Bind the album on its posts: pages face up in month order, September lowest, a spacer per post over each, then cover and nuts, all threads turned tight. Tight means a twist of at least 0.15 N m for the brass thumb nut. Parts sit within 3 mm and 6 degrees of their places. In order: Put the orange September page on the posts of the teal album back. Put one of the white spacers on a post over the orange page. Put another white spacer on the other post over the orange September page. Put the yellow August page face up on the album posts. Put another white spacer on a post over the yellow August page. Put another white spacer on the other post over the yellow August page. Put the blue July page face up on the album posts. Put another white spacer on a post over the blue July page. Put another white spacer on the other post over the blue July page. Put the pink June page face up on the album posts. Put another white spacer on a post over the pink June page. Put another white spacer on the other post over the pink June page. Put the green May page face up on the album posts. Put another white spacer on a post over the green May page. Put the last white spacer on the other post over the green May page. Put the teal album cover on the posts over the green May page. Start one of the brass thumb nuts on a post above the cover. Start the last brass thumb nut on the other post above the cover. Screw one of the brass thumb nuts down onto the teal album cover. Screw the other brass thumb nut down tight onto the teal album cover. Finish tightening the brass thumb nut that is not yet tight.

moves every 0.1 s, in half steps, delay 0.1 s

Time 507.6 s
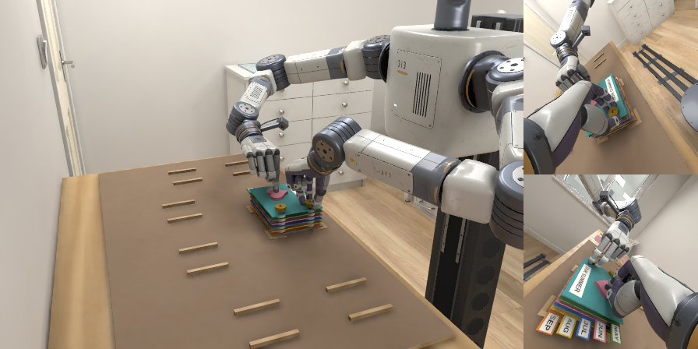C523 R504611495517586452529449419000t521544581i517550625m506543575r490540566l478539560e507567614 L523612479495599512531513406013t520466623i524435625m505441624r490457556l478458551e588571391

L500504503502532499500
L500502503502532499500t493475489
L500502503500532500500
L500504503500530500500
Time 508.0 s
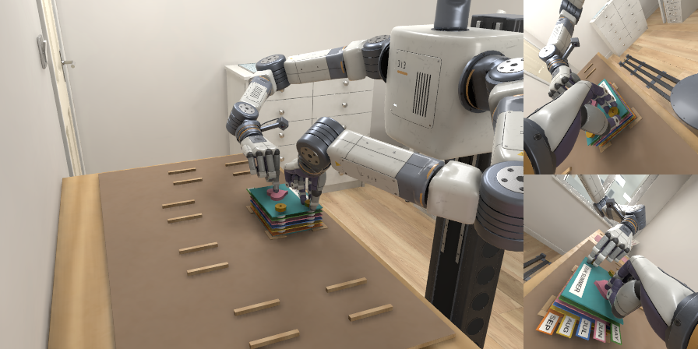C523 R504611495517586452529449419000t521544581i517550625m506543575r490540566l478539560e507567614 L523612479498599512508513401013t520466623i524435625m505440624r490457556l478458551e583573394

L500504503500524500500t492474489
L501502502502520499500
Lt490474489i498517494e490494503
L501504502500506500500
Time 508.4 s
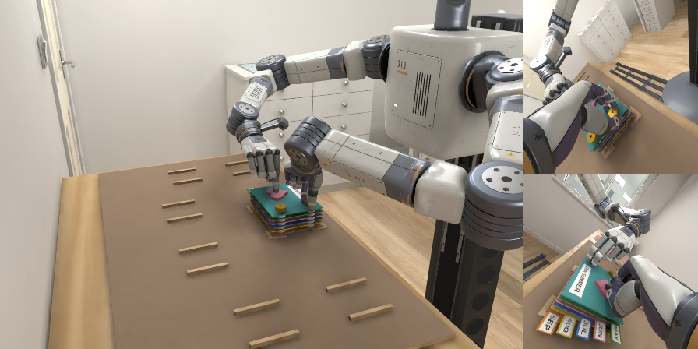C523 R504611495517586452529449419000t521544581i517550625m506543575r490540566l478539560e507567614 L523612479500599513498513401013t520466623i525436625m505440624r490457556l478458551e580573395

hold
hold
L501504502502510499500t489474488i496516495
L500504503500516500500
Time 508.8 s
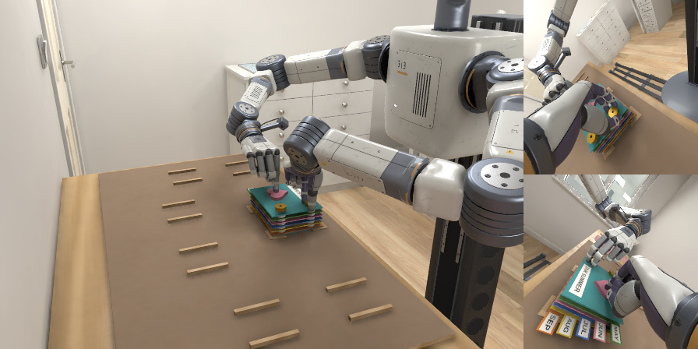C523 R504611495517586452529449419000t521544581i517550625m506543575r490540566l478539560e507567614 L523612479501599512494512401013t520466623i525436625m505440624r490457556l478458551e579572396

L500502503500524500500
L500502503498528501500t487474488i497516494
L500502503498532501500
L500502503498534501500
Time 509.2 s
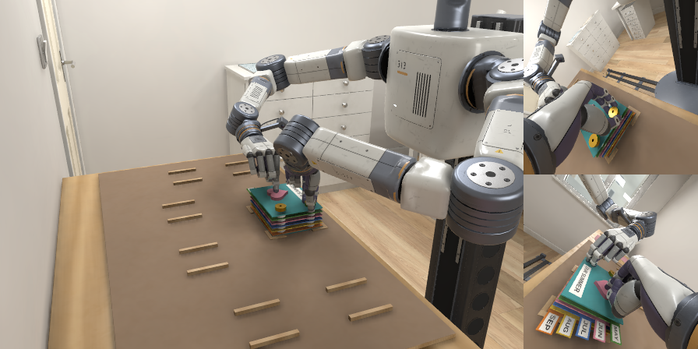C523 R504611495517586452529449419000t521544581i517550625m506543575r490540566l478539560e507567614 L523612479502599510477511403013t522467624i524436625m505441624r490457556l478458551e575573398

L502502503498534501500
L500502503498534501500t497473489m500511495
L500502503498534501500
L501502502500534503500
